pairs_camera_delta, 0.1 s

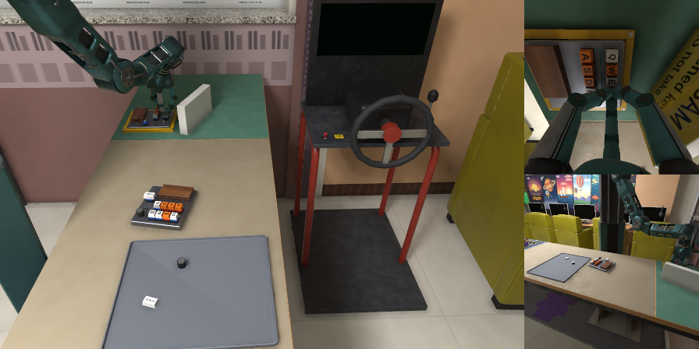R -352 -234 1417, 0 81 58, 89 27 -37, 0, tips 0 -8 154, 7 4 153, -8 4 154. Base. Camera 1495, 1 -81 -58

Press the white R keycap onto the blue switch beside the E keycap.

position x=+0 y=+8 z=+6 rotation rx=-0.2 ry=+0.0 rz=+0.0 grip=-1 thumb thumb_x=+0 thumb_y=+9 thumb_z=-5 index index_x=-10 index_y=-6 index_z=-6 middle middle_x=+10 middle_y=-6 middle_z=-7 | base forward=+0 left=+0 turn_left=+0.0
